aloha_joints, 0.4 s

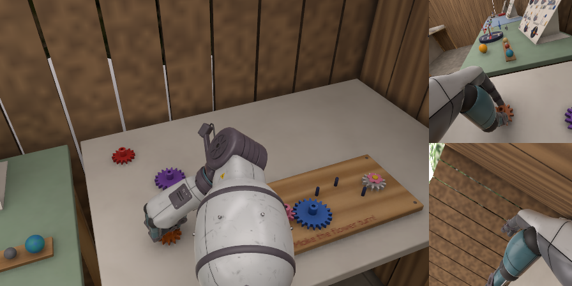R joints 7 15 -6 116 -108 27 -140, 623 -74 348, 30 95 10, 95 -30 6, 119, tips 21 -14 152, 30 130 154, 6 130 155. L joints 10 30 -6 99 -11 -103 120, 540 532 34, 28 12 -95, 38 -92 0, 5, tips 21 -39 153, 24 -74 155, 8 -54 89. Torso joints 568. Camera 8 508 667, 78 -12 -62, -17 -98 -2
[0.179, 0.518, -0.098, 1.725, -0.188, -1.791, 2.097, 0.04, 0.021, -0.039, 0.153, 0.024, -0.074, 0.155, 0.008, -0.054, 0.089, 0.115, 0.260, -0.106, 2.022, -1.880, 0.476, -2.437, 1.00, 0.021, -0.014, 0.152, 0.030, 0.130, 0.154, 0.006, 0.130, 0.155, 0.568]

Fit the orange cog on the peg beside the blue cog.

[0.182, 0.522, -0.092, 1.745, -0.186, -1.812, 2.086, 0.00, 0.022, -0.046, 0.151, 0.026, -0.066, 0.152, 0.009, -0.054, 0.082, 0.114, 0.260, -0.106, 2.022, -1.880, 0.476, -2.437, 1.00, 0.021, -0.013, 0.152, 0.030, 0.130, 0.154, 0.006, 0.130, 0.155, 0.568]
